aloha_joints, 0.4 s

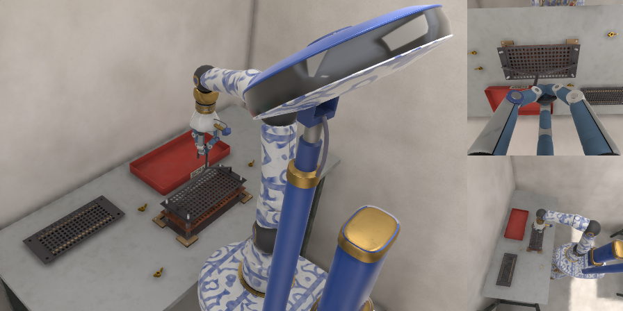R joints 42 8 25 104 -3 69 -74, 433 -127 281, 0 0 -100, 52 85 0, 0, tips 0 -6 147, 7 4 147, -6 4 148. Torso joints 527. Base. Camera -325 688 1130, 49 -62 -61, -75 -66 7
[0.732, 0.141, 0.443, 1.814, -0.060, 1.200, -1.296, 0.00, 0.000, -0.006, 0.147, 0.007, 0.004, 0.147, -0.006, 0.004, 0.148, 0.527, 0.000, 0.000, 0.000]

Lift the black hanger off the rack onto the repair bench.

[0.748, 0.137, 0.430, 1.768, -0.055, 1.248, -1.329, 0.00, 0.000, 0.003, 0.143, -0.003, -0.002, 0.141, 0.004, -0.002, 0.141, 0.527, 0.000, 0.000, 0.000]
